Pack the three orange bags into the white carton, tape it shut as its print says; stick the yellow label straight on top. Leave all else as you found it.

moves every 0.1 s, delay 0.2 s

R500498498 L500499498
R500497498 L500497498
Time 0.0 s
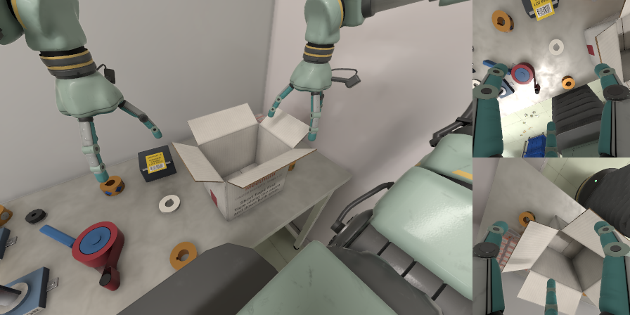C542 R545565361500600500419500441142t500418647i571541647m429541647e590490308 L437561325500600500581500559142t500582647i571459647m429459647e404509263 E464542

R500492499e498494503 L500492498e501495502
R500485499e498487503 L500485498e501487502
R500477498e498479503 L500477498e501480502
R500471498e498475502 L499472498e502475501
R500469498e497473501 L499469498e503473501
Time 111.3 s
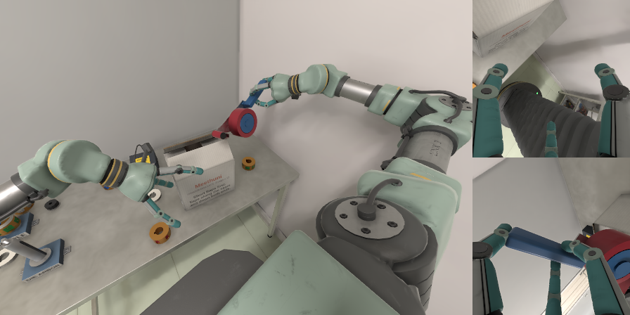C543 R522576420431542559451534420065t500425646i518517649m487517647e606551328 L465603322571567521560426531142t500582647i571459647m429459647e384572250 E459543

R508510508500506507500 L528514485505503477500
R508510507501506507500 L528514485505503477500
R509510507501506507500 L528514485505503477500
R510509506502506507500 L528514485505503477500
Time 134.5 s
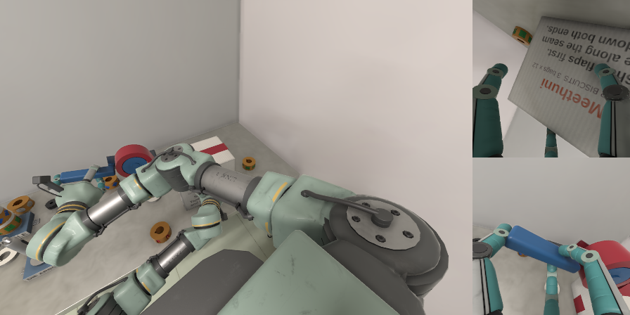C543 R388604342462515591592514536065t500424646i510517647m478514649e469577323 L481641365502535594442577472142t500582647i571459646m429459647e435620256 E459543

R504511502t498518504
R504512501t498518504i478479483
R504512502t498518504
R503513502t498518504
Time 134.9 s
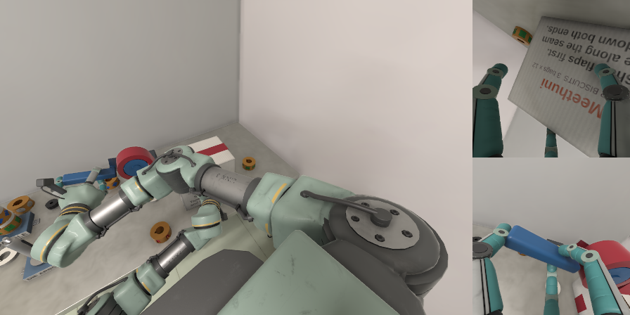C543 R388608343462515591592515536065t500424646i510517647m478514649e469579323 L481641365502535594442577472142t500582647i571459646m429459647e435620256 E459543

R504513503t498518504 Lm521522506
R504513502t498518504
R504512502t498518504
R504508502t498518504
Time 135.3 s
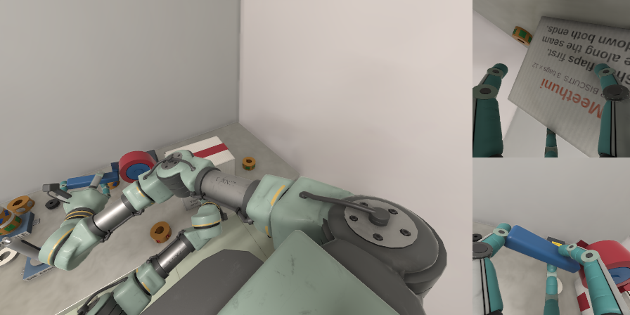C543 R388613342462515591592515536065t500424646i510516647m478514649e469582321 L481641365502535594442577472142t500582647i571459646m429459647e435620256 E459543

Rt498518504
Rt498518504 Lm520522506
Rt498518504
Rt498518504
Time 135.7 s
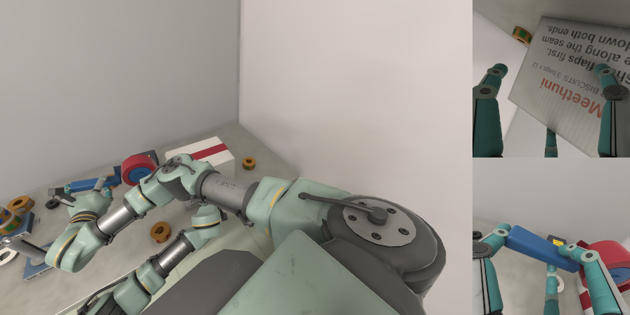C543 R389616342462515591592515536065t500424646i510516647m478514649e469583321 L481640365502535594442577472142t500582647i571459646m429459647e435620256 E459543

Rt498518504
R503497503t498518504
R502495503t498518504
R502492504500501498500t498518504
R503490504500500499500t498518504m540492477
R507486505499500502500t498518504
R511481507497500505500t498518504
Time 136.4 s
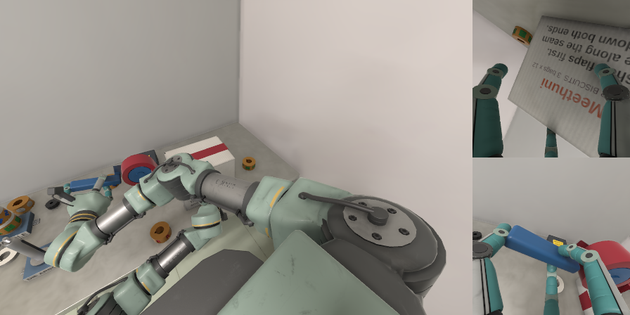C543 R388614343463516591592516535065t500424646i510516647m478514649e469582321 L481640365502535594442577472142t500582647i571459646m429459647e435620256 E459543

R517474510495501510500t498518504
R522469513493501514500t498518504
R525467514492501516500t498518504
R527467516492501516500t498518504
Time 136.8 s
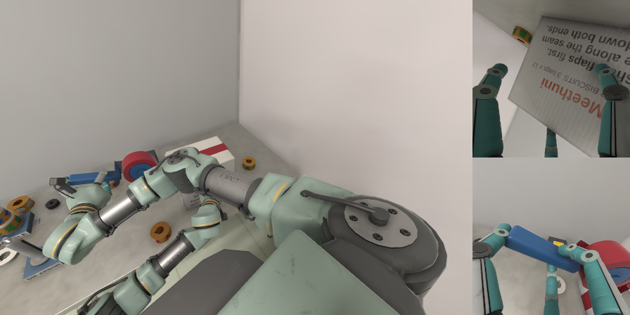C543 R392608345461517590590528534065t500424646i510516647m478514649e474580328 L481640365502535594442577472142t500582647i571459646m429459647e435620256 E459543

R529470517492501516500t498518504
R529473517493501515500t498518504
R529476517493501515500t498518504
R529478517493501514500t498518504i478480483e529496522
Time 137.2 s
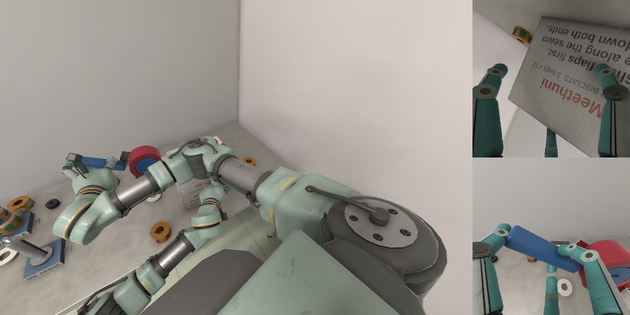C543 R400596349457519588581552528064t500424646i510516647m478514649e484580338 L481640365502535594442577472142t500582647i571459646m429459647e435620256 E459543

R529479517493501514500t498518504e529496520
R529479516494501513500t498518504e528496518 Lm520522506
R525482514495502511500t498517504e524498514
R519487511497502507500t498517503m540491477
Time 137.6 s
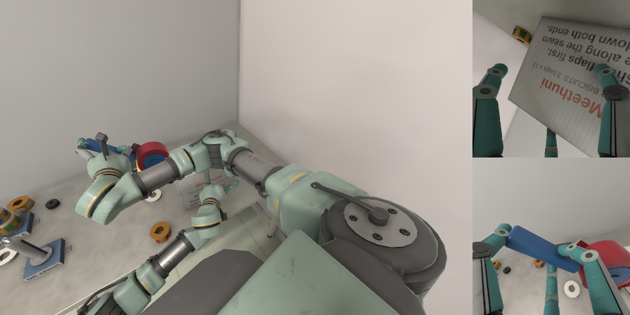C543 R409589355453519586568570521064t500425646i510516647m478514649e495579345 L481640365502535594442577472142t500582647i571459646m429459647e434620256 E459543

R512492507499501503500t498517503
Rt498517503i478481483 Lm520521506
Rt498517503
Rt498517503
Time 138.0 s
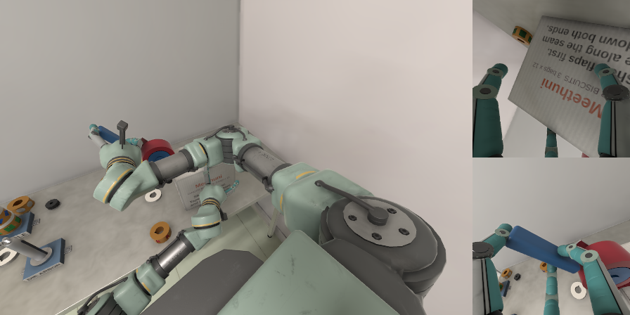C543 R414585358452518586559579517064t500425646i509516647m478515649e500579348 L481641365502535594442577472142t500582647i571459646m429459647e434620256 E459543

Rt498517503
Rt498516503
R497498498t498516503
R490496495502501496500t498516503
R487487493501501498500t498516503 Lm521521506
R489475493500501502500t498516503i476480482
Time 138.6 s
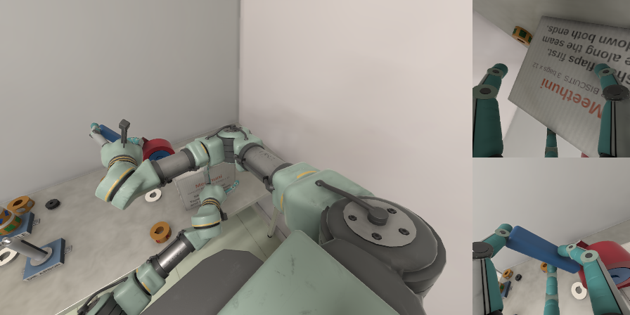C543 R414584358452518586559579516064t500426646i509516647m478515649e500579347 L481641365502535594442577472142t500582647i571459646m429459646e434620256 E459543

R501462498496501508500t498515503i475480481m538488478
R517453507493501514500t498515503m537488478
R531450516492501517500t498515503i474480480 L501503497496499498500
R540452521491502518500t498515503 L503497494494499498500
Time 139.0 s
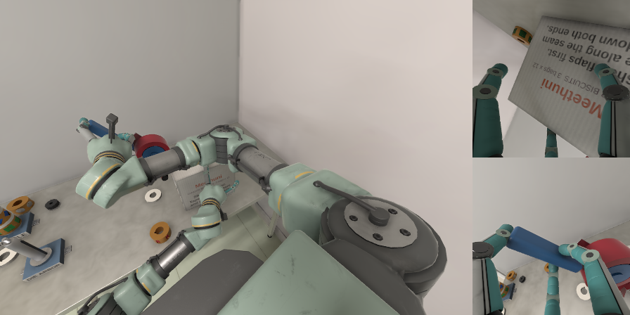C543 R412575356452518586555582513064t500427646i511516647m480517649e496577346 L481641364502535594443577472142t500582647i571459646m428459646e435620256 E459543

R545458524491502518500t498515503i474480481e540489520 L505490483m521520506
R549464526491502518500t498515503i474481481m537487478e548491520 L505483470m521519506
R552471526492502517500t498515503e555491519 L496476463497500498500m519515505
R554475526492502516500t499515503i474481482m538486477e560492516 L482467466m514511504
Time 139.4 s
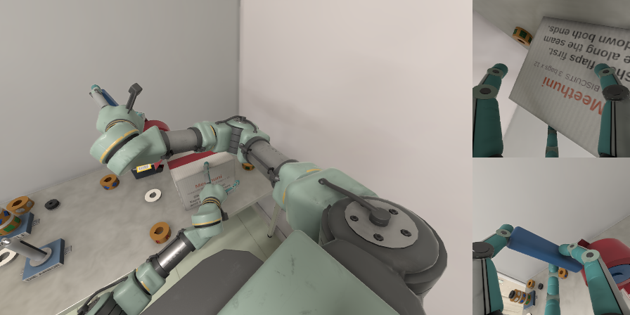C543 R425560363450517585535594502064t500427647i511517647m480517649e510573352 L481638361501539592443576469142t500582647i571459646m433465649e433621254 E459543

R554478526492502515500t499515503i474481481e563492513 L466461475m504502501
R554480528492502515500t499514503i474481482m537486478e566492509 L458458485m487487496
R553482529492502515500t499515503i474482482e568492505 L455460491m483484494
R552482528492502515500t499515503i472482482 L457461493m484486495
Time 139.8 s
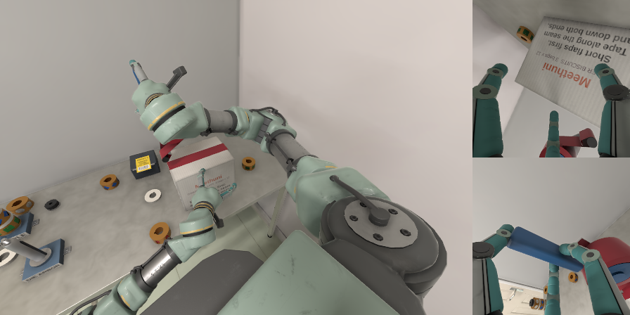C543 R444551374448516584514598491063t500428647i513517647m482518649e532571357 L474627351502541591444576467132t500582647i571459646m447476653e423621250 E459543

R544483522493502513500t499515503i471482481m535484477 L464467494m491492496e467480498
R533486515495501509500t499514503i471483481 L473475494e475483499
R519491507497501505500 L484484496e485489499
Le493495500
